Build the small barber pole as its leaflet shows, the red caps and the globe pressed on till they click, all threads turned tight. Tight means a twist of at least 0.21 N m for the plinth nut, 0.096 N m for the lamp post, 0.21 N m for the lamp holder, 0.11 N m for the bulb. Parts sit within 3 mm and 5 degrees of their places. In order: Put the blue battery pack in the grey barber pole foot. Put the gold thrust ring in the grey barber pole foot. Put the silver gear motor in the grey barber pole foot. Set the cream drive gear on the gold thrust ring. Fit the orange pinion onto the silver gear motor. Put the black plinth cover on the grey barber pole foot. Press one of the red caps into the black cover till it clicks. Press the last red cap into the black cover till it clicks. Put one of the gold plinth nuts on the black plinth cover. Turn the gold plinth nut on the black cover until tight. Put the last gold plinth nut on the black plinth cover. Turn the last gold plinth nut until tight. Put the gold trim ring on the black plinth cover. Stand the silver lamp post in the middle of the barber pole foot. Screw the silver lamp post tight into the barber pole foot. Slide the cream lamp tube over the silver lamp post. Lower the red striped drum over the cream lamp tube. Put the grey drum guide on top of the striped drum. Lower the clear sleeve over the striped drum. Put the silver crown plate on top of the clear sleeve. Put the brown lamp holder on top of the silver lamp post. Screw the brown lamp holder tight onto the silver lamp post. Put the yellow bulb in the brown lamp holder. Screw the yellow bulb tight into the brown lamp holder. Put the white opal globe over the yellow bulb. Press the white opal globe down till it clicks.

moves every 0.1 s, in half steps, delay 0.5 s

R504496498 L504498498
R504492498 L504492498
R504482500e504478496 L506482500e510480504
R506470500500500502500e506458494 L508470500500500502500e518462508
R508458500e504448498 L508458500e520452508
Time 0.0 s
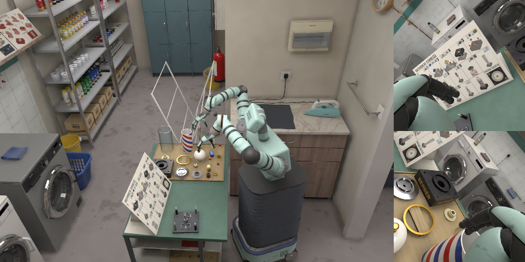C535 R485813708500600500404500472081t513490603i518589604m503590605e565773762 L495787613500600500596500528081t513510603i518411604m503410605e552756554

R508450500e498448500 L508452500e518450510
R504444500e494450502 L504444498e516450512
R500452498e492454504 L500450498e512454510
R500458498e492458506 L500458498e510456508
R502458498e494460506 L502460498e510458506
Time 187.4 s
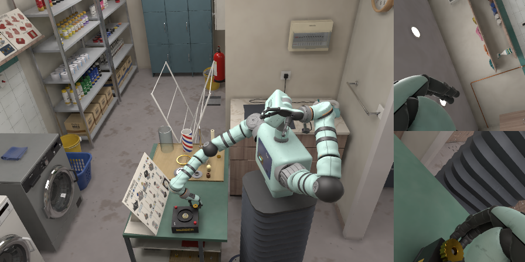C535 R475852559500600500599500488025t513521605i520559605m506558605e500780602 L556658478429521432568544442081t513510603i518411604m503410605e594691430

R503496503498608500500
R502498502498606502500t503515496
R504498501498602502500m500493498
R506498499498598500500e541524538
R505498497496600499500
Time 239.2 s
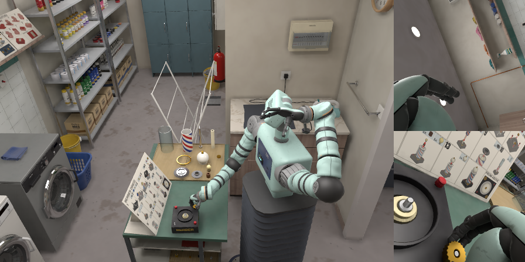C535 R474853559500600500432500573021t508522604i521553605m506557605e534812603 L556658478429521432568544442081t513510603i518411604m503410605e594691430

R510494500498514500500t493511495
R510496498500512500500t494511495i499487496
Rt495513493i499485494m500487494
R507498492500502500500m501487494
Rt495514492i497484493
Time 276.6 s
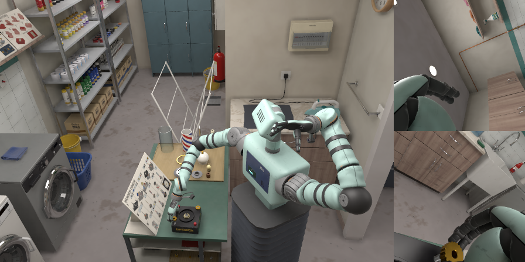C535 R446846533500600500443500418023t513520604i520555605m506556605e485781618 L561658453450521416581544462081t513510603i518411604m503410605e611691417

R500508500
R500508500
R502506500
R502506500
R500504500
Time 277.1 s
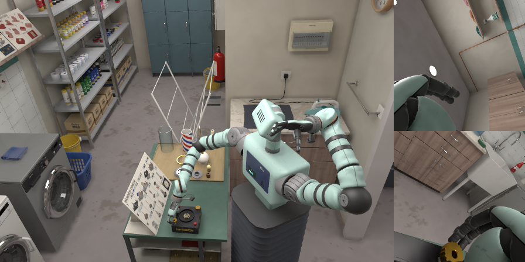C535 R446849532500600500443500418023t513520604i520555605m506556605e485783616 L561658453450521416581544462081t513510603i518411604m503410605e611691417

R500498500
hold
R500498500
hold
hold
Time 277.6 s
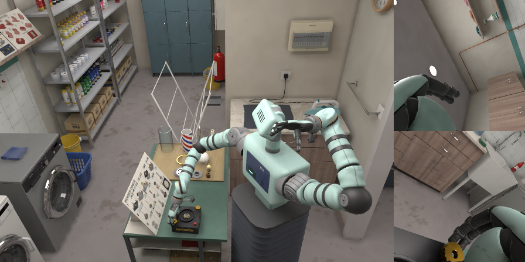C535 R446851532499600500443500418022t513520604i520555605m506556605e485784615 L561658454450521416581544462081t513510603i518411604m503410605e611691417

hold
R500498500500502500500
R498498500500506500500
R498498500500512498500
R500498500500522498500
R500498502500530500500
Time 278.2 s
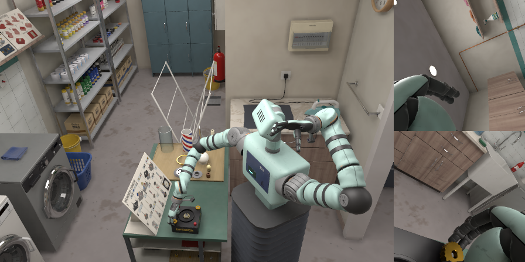C535 R446851532500600500443500418023t513520604i520555605m506556605e485784616 L561658454450521416581544462081t513510603i518411604m503410605e611691417

R498498502500532502500
R498498502500534500500
R500498502500534500500
R500498502500540502500
R500500502500562500500
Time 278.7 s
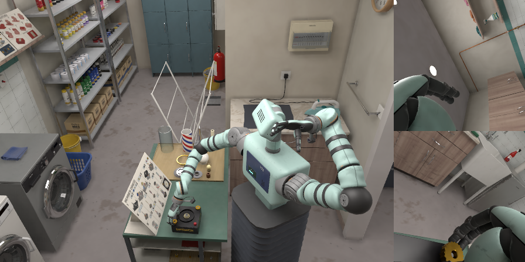C535 R446851532501600500433500426023t513520604i520555605m506556605e487786615 L561658454450521416581544462081t513510603i518411604m503410605e611691417

R500500500500588500500
R500498500502600500500
R500498500502602500500e552564393
R500498500502602500500
R500498500502602502500
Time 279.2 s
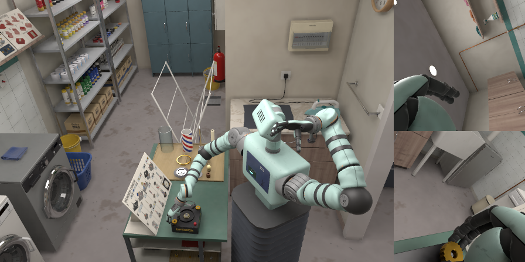C535 R445851532500600499410500456023t514520605i520555605m506556605e493795612 L561658453450521416581544462081t513510603i518411604m503410605e611691417

R500498500502602500500
R502498500504594500500e523494371
R504500498504558500500
hold
R502498500500502500500
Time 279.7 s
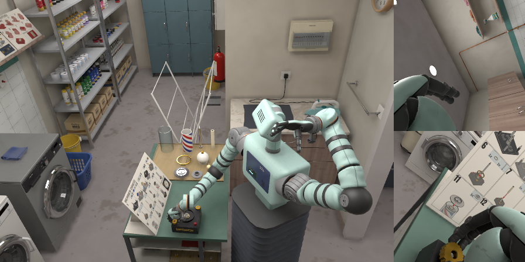C535 R445851532501600498411501546023t513520605i520554605m506556605e507812587 L561658453450521416581544462081t513510603i518411604m503410605e611691417

hold
Rt500512497i499494499m499493498
Rt500504499i500498499m500498499
Rt500499500i500501500m500501500
Rm500501500
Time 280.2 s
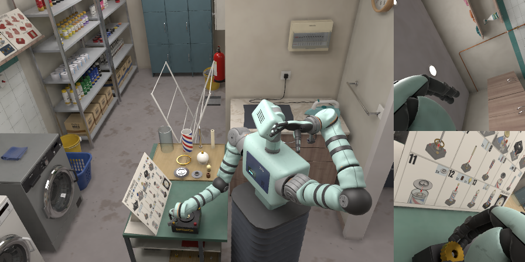C535 R445851532500600500449500586022t513521604i520555605m506557605e513813562 L561659453450521416581544462081t513510603i518411604m503410605e611691417

Rt500498500i500502500m500502500
Rt500497500i500502500m500502500
Rt500496500i500503500m500503500
Rt500498500
Ri500503500m500501500
R500498502500496500500i500501500
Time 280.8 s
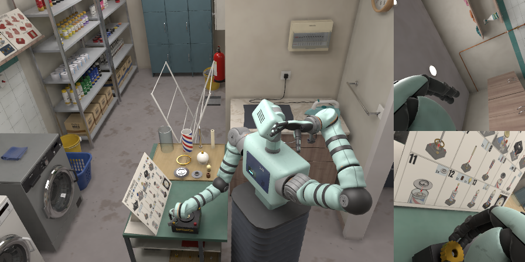C535 R445851532500600500449500586027t513519604i520558606m506559605e513813562 L561658453450521416581544462081t513510603i518411604m503410605e611691417

R500498502500486500500t500501500
R498496502498452500500
R498496502498416500500e476504615
R502498504500398500500
R504500504498394500500
R502500502498394498500e441448633
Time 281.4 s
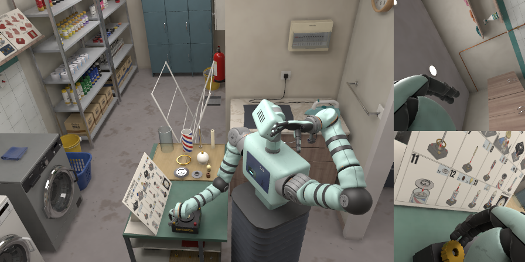C535 R445851532500600500446500584032t513517604i520561606m506562605e513813563 L561659453450521416581544462081t513510603i518411604m503410605e611691417

R502498502498394498500
R500496502498396498500
R500496500498396498500
R502498500498394496500
R502496500496394496500
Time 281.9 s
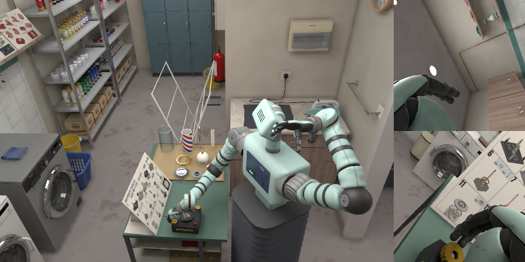C535 R445851532499600501402499518031t513517604i520561606m506562605e505811590 L561658453449521416581544462081t513510603i518411604m503410605e611691417

R500494502496404498500
R498494502496416498500e433406484
R494494504498420498500
R492492504500418500500
R498494498498414500500
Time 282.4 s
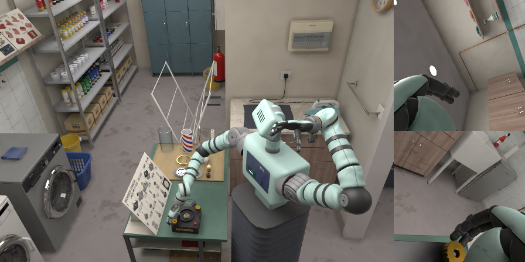C535 R446852532500600502432501427031t513517604i520561606m506562605e490791614 L561658454450521416581544462081t513510603i518411604m503410605e611691417

R502494496498406498500
R502494496498406498500
R502494498498438498500
hold
hold
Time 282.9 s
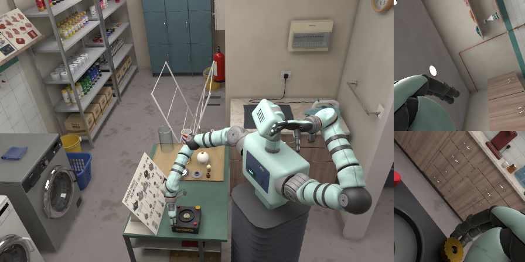C535 R445852533499600501506501400031t513517604i520561606m506562605e476773610 L561658453450521416581544462081t513510603i518411604m503410605e611691417

hold
Rt500503500i500495500m500497500
Rt500505500i500493500m500495500
Rm500495500
R502496500500504500500t500499500i499498499m500495500
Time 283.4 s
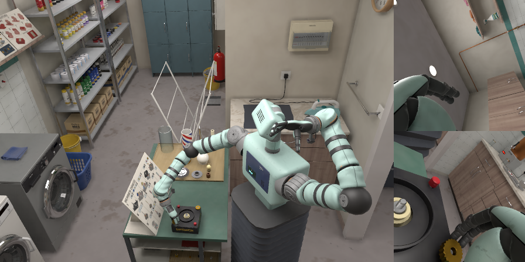C535 R445851532500600500556499417031t513517604i520561606m506562605e474778599 L561659453450521416581544462081t513510603i518411604m503410605e611691417

R502496500500508500500t500503499i499496499m500498499
R502498502500518500500t500510498i499493498m500496498
R500498502500552500500t501517496i499491498m499494497
R500498502502584502500t502518495i499490497m499493497
R500496502500588502500i498490497e505468550
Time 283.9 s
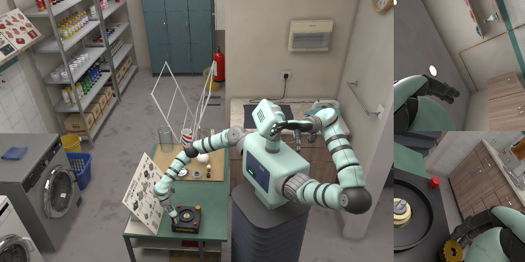C535 R445851532500600500556500417026t513519605i521557606m506558606e474778599 L561658453450521416581544462081t513510603i518411604m503410605e611691417

R502496502498578500500i498489497m500494498
R502498500498574500500e503482524
R504498496498572500500t503515496e531532528
R504496498500574500500
R502496500500584500500
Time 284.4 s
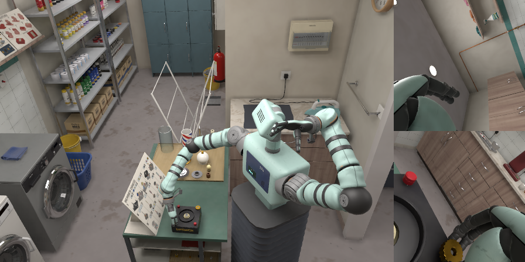C535 R445852532500600501513501401022t512521604i521556606m505556604e476776607 L561658453450521416581544462081t513510603i518411604m503410605e611691417

R500498500500596502500t505517495
R500496500502602504500
R500496500502604504500
R500498498502606502500
R500498498502606502500
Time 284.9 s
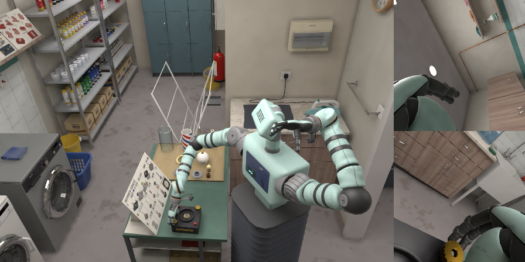C535 R446852532502600501445501417022t511521604i521555605m505556605e481778615 L561658454450521416581544462081t513510603i518411604m503410605e611691417

R500496500502604502500
R500496500502604500500
R500498500504604500500
R500496498504604500500t505518495
R502498498504580500500
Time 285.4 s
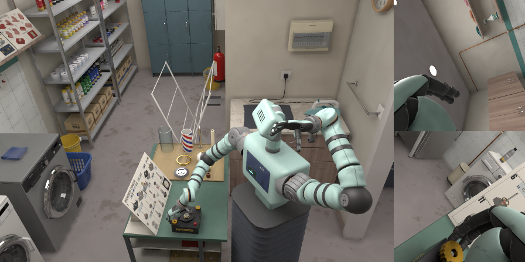C535 R445851532501600499400501498022t511521604i521555605m505556605e496801605 L561658454450521416581544462081t513510603i518411604m503410605e611691417

R502498498504538500500
hold
hold
hold
Rt503508498i498495499m500497499
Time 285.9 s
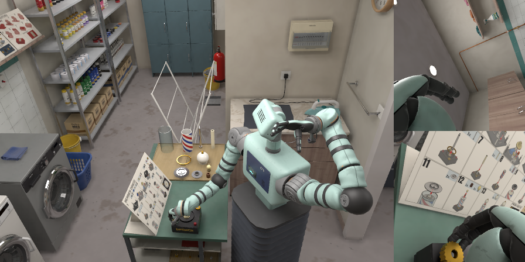C535 R445851532500600498441501581022t511521604i521554605m505556605e511813570 L562658453450521416581544462081t513510603i518411604m503410605e611691417

Rt499500500i500499500m500500501
Rt500499500i500501500m500501500
Rt500498500i500501500m500502500
Rt500498500i500502500
R502498502t500497500i500502500m500503500
Ri500503500
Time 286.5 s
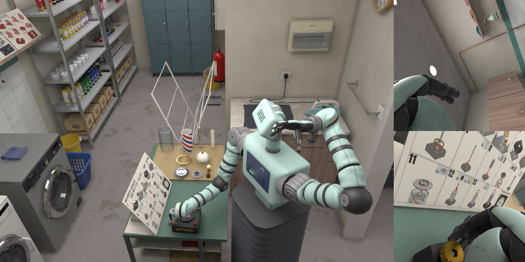C535 R445851532499600500449500586022t512521604i521555606m505557605e512813563 L561658453450521416581544462081t513510603i518411604m503410605e611691417

hold
Rt501500500i500503499m500500499
Ri499502499
R500498502500498500500m501500500
R500498502500494500500t501500500i499500500
R500496502500470500500
R498496502500432500500e479506593
R500498502498406500500
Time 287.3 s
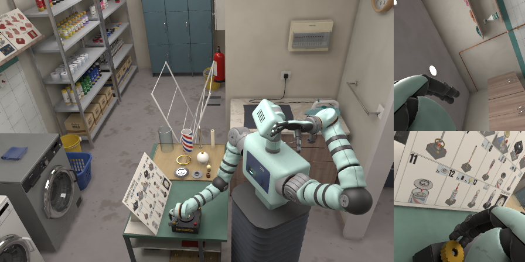C535 R446851532500600500449500586031t511517604i521560606m505561605e512813563 L561658453450521416581544462081t513510603i518411604m503410605e611691417

R502498504498396498500e450474642
R502498504500394498500
R502500504500394498500
R502498502498394498500
R502498502498394496500e441412587
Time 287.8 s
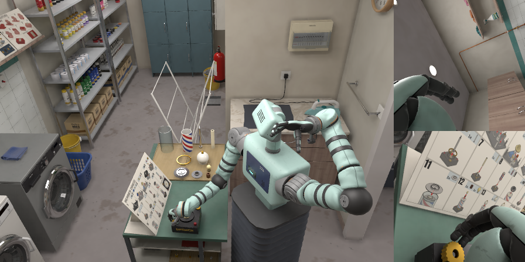C535 R445851532499600500428499570031t512517604i520561605m506561605e510813573 L561659453450521416581544462081t513510603i518411604m503410605e611691417

R502496500498396496500
R502496500498396496500
R500496502496402498500
R498494502496414498500e432400492
R496494504498422498500
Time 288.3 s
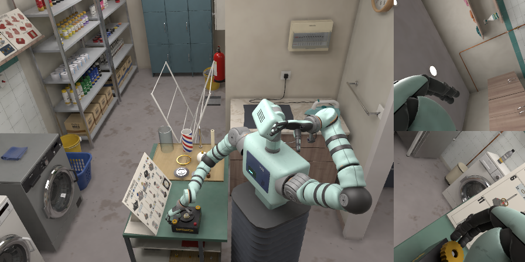C535 R446852532499600501402499478031t512517604i520561605m506561605e496801606 L561658454450521416581544462081t513510603i518411604m503410605e611691417

R492494506500426500500e465460474
R494494502500424500500e491510476
R500494498498418498500
R502494498498408498500
R502496498498410498500
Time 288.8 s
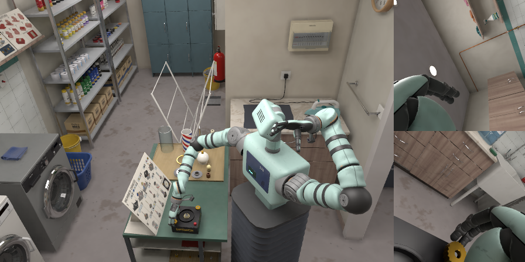C535 R447852532500600501459501409031t512517604i520561605m506561605e479776614 L561658454450521416581544462081t513510603i518411604m503410605e611691417

R502496498500444498500
R502496498500480500500
hold
R502496502
Rt500503500i500497500m500497500
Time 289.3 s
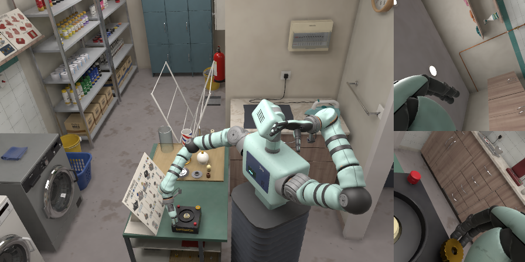C535 R445852532499600500534501406031t512517604i520561605m506561605e475776604 L561658454450521416581544462081t513510603i518411604m503410605e611691417

R502496502502500500500t500504500i500495500m500495500
R500498502502502500500t500504500
Rt500504500i500495500m500495500
R502496502500504500500t500502500i500498500m499499500
R502496502500510500500t501508499i499495499m499496499
